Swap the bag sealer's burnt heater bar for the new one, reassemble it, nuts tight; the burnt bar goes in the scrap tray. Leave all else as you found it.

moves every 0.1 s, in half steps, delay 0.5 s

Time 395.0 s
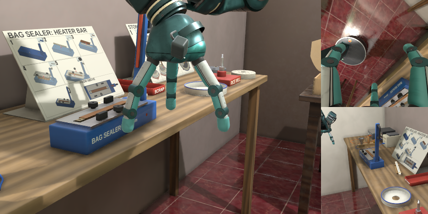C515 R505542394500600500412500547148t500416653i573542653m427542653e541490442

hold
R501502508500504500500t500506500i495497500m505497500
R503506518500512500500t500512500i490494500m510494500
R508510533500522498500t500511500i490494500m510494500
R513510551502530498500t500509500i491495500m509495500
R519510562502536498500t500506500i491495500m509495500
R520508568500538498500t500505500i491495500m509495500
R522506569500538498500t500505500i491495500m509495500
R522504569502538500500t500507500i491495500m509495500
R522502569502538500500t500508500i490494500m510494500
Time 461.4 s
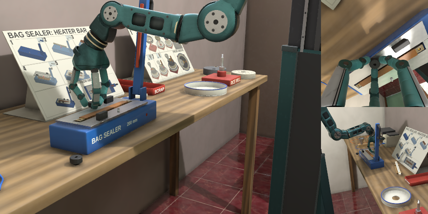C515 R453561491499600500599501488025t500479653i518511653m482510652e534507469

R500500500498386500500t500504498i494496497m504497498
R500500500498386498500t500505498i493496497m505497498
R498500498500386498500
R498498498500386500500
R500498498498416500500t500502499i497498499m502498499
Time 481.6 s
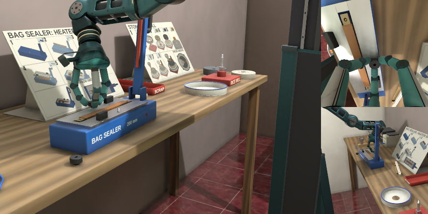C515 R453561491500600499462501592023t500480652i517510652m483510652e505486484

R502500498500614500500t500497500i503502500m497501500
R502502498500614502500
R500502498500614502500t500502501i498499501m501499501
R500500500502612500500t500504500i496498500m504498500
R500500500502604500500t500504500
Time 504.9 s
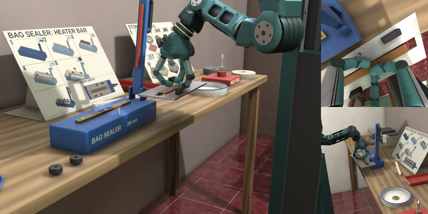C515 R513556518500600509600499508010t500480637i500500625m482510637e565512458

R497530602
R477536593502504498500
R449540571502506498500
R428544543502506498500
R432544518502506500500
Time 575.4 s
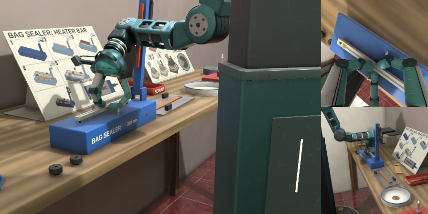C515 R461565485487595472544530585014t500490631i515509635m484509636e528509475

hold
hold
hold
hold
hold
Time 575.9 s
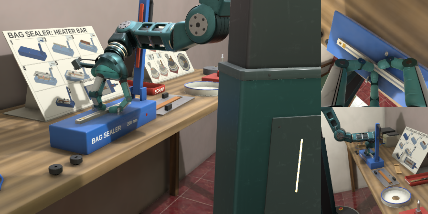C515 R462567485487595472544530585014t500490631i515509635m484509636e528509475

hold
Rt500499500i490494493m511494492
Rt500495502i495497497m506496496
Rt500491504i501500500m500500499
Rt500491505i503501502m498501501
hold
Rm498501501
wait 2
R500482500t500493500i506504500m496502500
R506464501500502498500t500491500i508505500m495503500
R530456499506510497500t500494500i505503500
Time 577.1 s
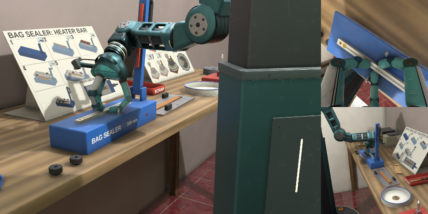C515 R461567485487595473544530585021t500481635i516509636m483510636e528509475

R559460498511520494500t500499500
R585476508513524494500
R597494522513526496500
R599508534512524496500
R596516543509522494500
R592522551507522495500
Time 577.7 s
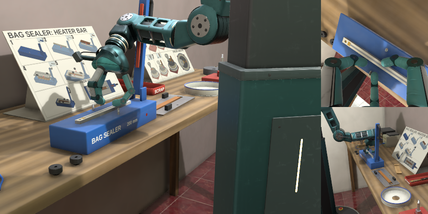C515 R464561485487596474547529584036t500472636i523513636m478513636e531510473

R587524556506520497500
R583526561506520497500
R578528566505522495500
R569528576503526493500
R559526583505528493500
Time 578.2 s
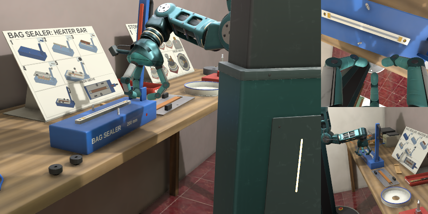C515 R488559492487598487565518574037t500473636i523513637m477513637e547512460

R540524593505530493500
R523520598507532491500
R503512603506534489500
R489508601506534489500
R476504601509534490500
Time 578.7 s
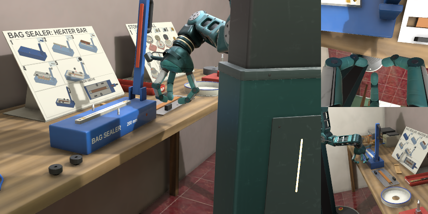C515 R507565506487599493578514561037t500473636i523513637m477513637e548512459

R472504600509532490500
R471502602509530492500
R472504598509528492500
R476506585507522495500
R483508566506516497500
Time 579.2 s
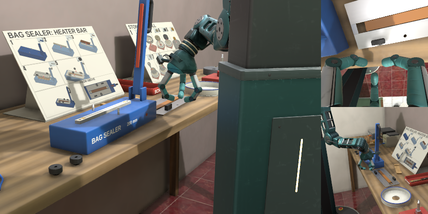C515 R514570534494600500594505534037t500473636i523513637m477513637e545511475

R492504536
R498502512502502500500
hold
hold
hold
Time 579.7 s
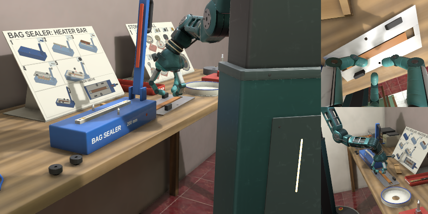C515 R507572560503600507600496508037t500473636i523513637m477513637e539505494

hold
hold
R500518498
R498534498
R498538498
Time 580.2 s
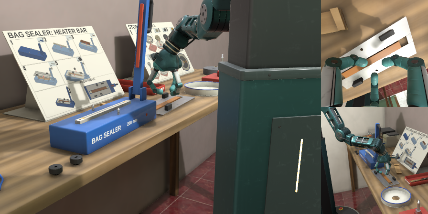C515 R506573564504600508600496504037t500473636i523513637m477513637e538503498

R498532500
R500520500
hold
hold
Rt500504500i498499501m502499500
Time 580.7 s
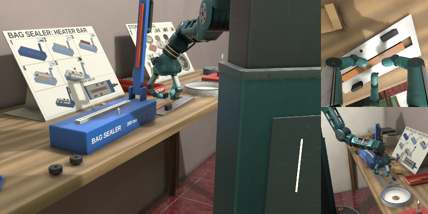C515 R506577564504600508600496504037t500473636i523513637m477513637e538503498

Rt500509500i493496500m507496500
Rt500512500i490494500m510494500
Rt500502500i497499500m502499500
Rt500502496i497498497m505497495
Rt500508492i491495491m513493489
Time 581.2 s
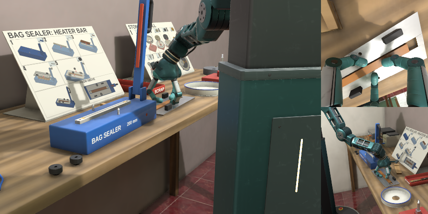C515 R506580564504600508600496504036t500473636i523513636m477513636e537502500

Rt500511491i487493489m516491487
Rt500508495i494497496m511494492
Rt500505497i503502503m508496495
Ri506504506
hold
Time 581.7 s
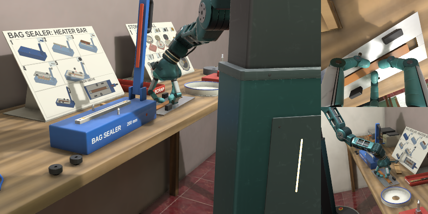C515 R506581564504600508600496504023t500479636i515509634m482510636e537502500

R498494500i502501501
R500486500
R500478502t500509496i495497498m512493493
R500476500t500511495i494496497m513492492
R500480500t500512493i493496496m515491490
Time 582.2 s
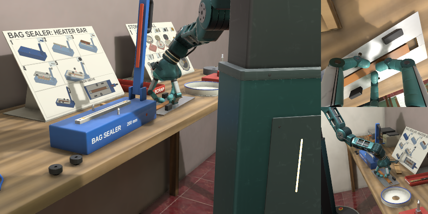C515 R506581564504600508600496504019t500480636i511506632m482510636e537502500

Rt500514491i494496496m517490487
Rt500515489i494497496m519489484
Rt500517488i495497497m521488483
R500496500
R504484499
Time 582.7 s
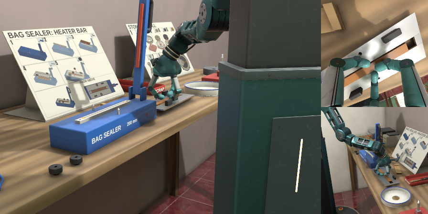C515 R506577564504600508600496505016t500480638i507504630m482510637e538502499

R513470496t500516487
R539466489500500502500
R564470481499500504500
R577470461499502504500
R571468441501502504500
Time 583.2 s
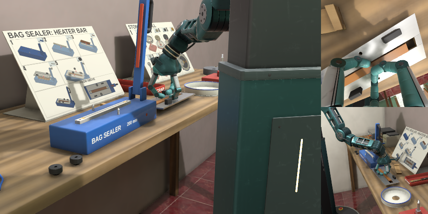C515 R506576564504600508600496504010t500480638i500500625m482510637e538503498

R543466418
R512466405500502502500
R487470397
R471474397500502500500
R459478401
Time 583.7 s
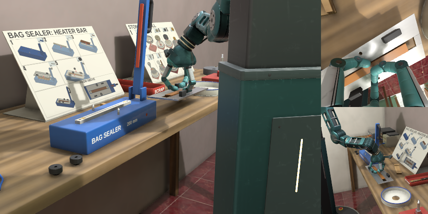C515 R518569560501600508600498504010t500480638i500500625m482510637e543506491

R455480402500502500500
R453482402
R452482405502502502500
R450484405
R450486405
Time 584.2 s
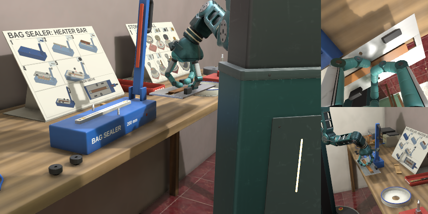C515 R520561536500600509600500503010t500480638i500500625m482510637e547512466

R446486408
R442488410500500502500
R437490413
R431492418500500500500
R418494435
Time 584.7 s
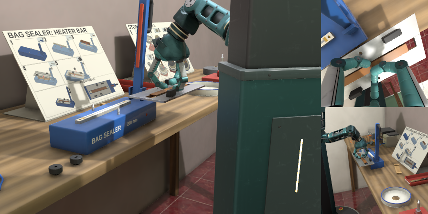C515 R506556508500599511600500501010t500480638i500500625m482510637e555511447

R407500455500498500500
R405506490500498498500
R414512519499496496500
R436518529497498496500
R460522525498498498500
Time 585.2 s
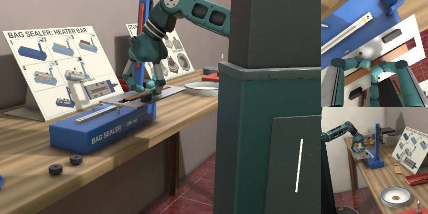C515 R490554485501599512600499501010t500480638i500500625m482510637e566510450

R484514515
R497502505
hold
hold
hold
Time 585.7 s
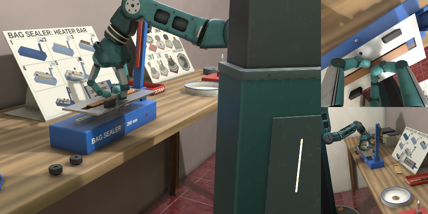C515 R469557486504599512600496503010t500480638i500500625m482510637e547512460

hold
hold
hold
R492500503
R483502509502500502500
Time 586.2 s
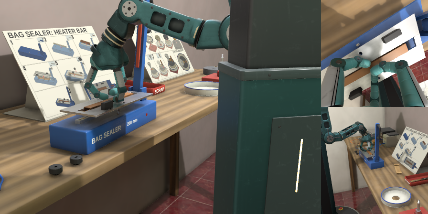C515 R468559487503599512600496503010t500480638i500500625m482510637e545512461

R481506509502498502500
R485508509
R491508506
R496508501
R500510500
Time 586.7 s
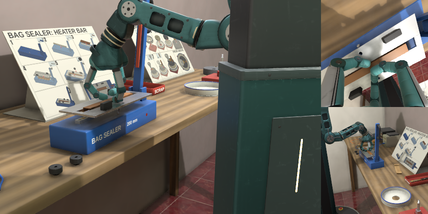C515 R466559488503599512600496503010t500480638i500500625m482510637e544512461

R502510500
R502510500
R502510500
R500510500
R500508500
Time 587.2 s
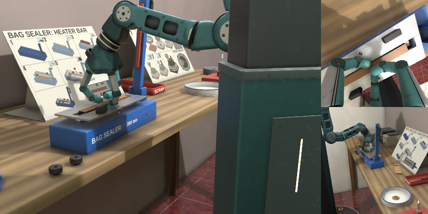C515 R464562489503599513600497504010t500480638i500500625m482510637e542512462

hold
hold
R500498500
hold
R500500500t500513490i501500501m516490488
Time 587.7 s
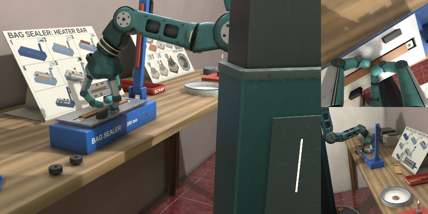C515 R464565489503599513600497504010t500480638i500500625m482510637e542512462

Rt500505497i500500501m506496497
Rt500499500i501500500m499500500
Rt500498500i501501500
Rt500497500i502501500m498501500
Rt500497500i503502500m497502500
Rt500495499i514508505m494503499
Rt500497499i516509508m496502499
Rt500499499i514508508m499500499
Ri509505506
hold
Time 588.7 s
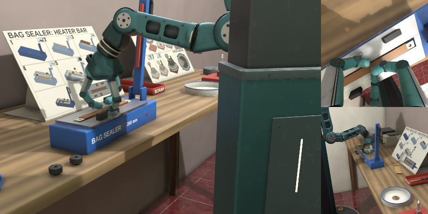C515 R464565489502599513600497504013t500478638i501501626m481511638e542512462

Ri503502502
hold
hold
hold
R500488500
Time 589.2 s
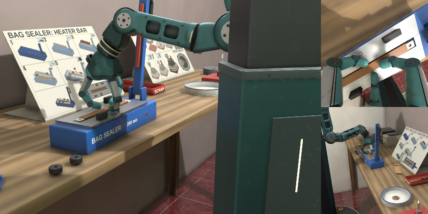C515 R464565489503599513600497504031t500475637i519511635m478513637e542512462

R500472500
R500454500
R500442500
R500438500
R500446500
R500468500
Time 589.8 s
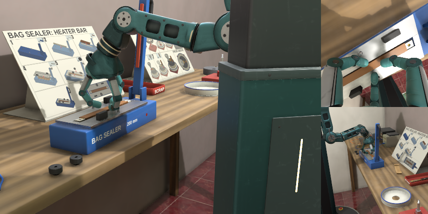C515 R464564489503599513600497504032t500475637i521512636m478513636e542512462

R500488500
hold
hold
hold
Rt500494506i507504507m495503506
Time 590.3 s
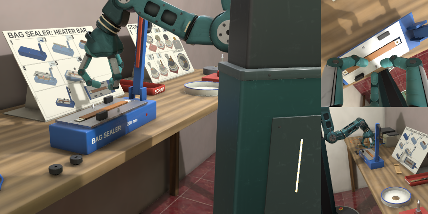C515 R464550489502599513600497504032t500475637i521512636m478513636e540512463

Rt500478514i522513516m479512516
Rt500455516i537521517m464521517
Rt500454510i543525509m457525509
Rt500464501i532518501m468518501
Rm483510497
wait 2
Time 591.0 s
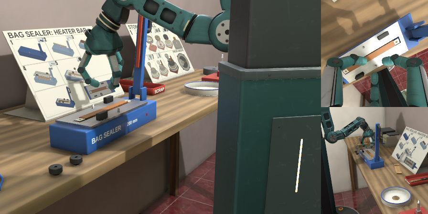C515 R464549489503599513600497504040t500472641i524514640m475514640e539512463

hold
R498504490500494500500t500506500i498499499m503499500
R494506479498486498500t500513500i493496499m508496500
R492510465497476496500i491495500m511494500
R488510455495470497500t500509500i490494500m510494500
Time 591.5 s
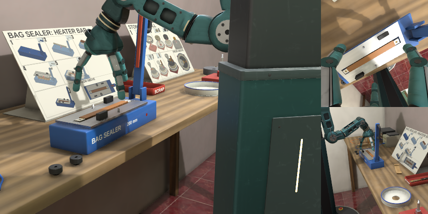C515 R464549489503599513600497504148t500416653i572542653m428542653e539512463

R487510449495466497500t500505500i490494500m510494500
R487508447496464499500t500504500i490494500m510494500
R487506447496464499500t500504500i490494500m510494500
R487504449496466499500t500506500i490494500m510494500
R487504449496464499500t500507500i490494500m510494500
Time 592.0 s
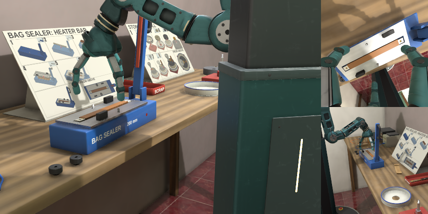C515 R463550486503599512599496511137t500426653i567539653m433539653e539512463

R489502449495464497500t500508500i490494500m510494500
R490502451495464497500t500508500i490494500m510494500
R490500453496464499500t500509500i490494500m510494500
R490500455496464499500t500509500i489494500m510494500
R490500455498464498500t500509500i489494500m511494500
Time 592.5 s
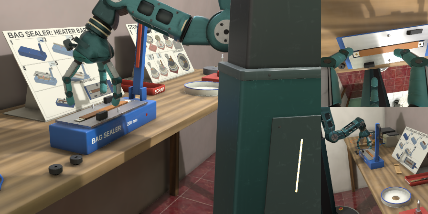C515 R459552471501600510590495544104t500435653i551529653m450529653e537512462

R490502455498466498500t500512500i489494500m511494500
R493504457496466499500t500512500i495497500m505497500
R493504459496464499500t500513500i495497500m505497500
R493506461498464500500t500513500
R496508462498464498500t500506498i490494497m510495497
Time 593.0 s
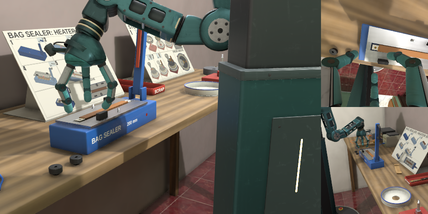C515 R456553458500600507570495571072t500449653i536521653m465520653e532511461

R496512462496464499500t500502500i498499500m501499500
R496518464496464499500t500502500
R496524466496464499500i503502501
R499532470496464499500
R502542473496466499500
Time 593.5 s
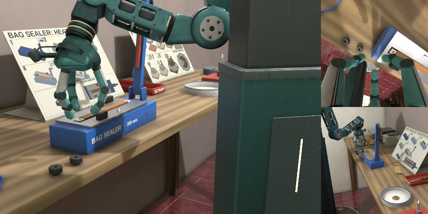C515 R454554448500600505546496589046t500466653i526515653m475515653e527510460

R503552481498474498500
R502554489498482500500
R501534496
R500512498
hold
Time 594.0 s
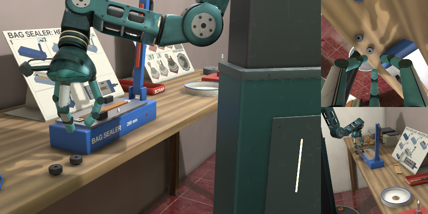C515 R453560438500600502511498599037t500472653i523513653m477513653e521508458

hold
hold
hold
hold
R500518500
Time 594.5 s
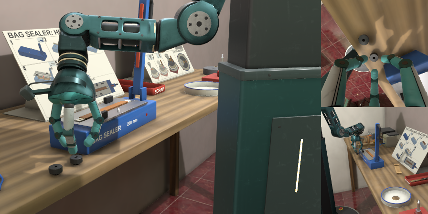C515 R454570435500600500497500600038t500472653i523514652m477513653e519507458

R500534498500500498500
R500538498
R500532498
R500520500
hold
R500500500
Rt500503500i498499500m503498500
